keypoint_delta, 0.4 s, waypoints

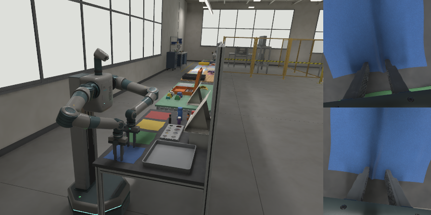R -277 818 1431, 0 100 0, 96 0 -28, 38. L -216 818 1641, 0 100 0, -96 0 28, 39. Base. Camera 832, 1 29 96, 100 -3 0

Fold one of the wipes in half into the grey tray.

R500502500505500499496500502 L501502500504499498493500502 B501501500
